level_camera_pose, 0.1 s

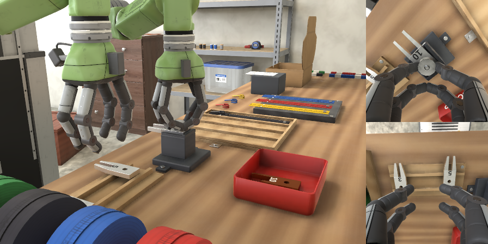R -135 178 520, 0 100 0, 48 0 88, 42, tips 19 -29 147, 18 29 147, -18 29 147, -18 -29 147. L -7 204 665, 0 100 0, 96 0 29, 20, tips 20 18 146, 18 -19 146, -18 -4 140, -18 4 140. Base. Camera 289, 0 29 96, 100 1 0
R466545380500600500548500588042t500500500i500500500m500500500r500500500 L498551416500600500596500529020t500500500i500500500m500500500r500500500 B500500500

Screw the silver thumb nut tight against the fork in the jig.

Rr500499500 L496550416500600500597500476006t499457469i500556451m500540465r500460465
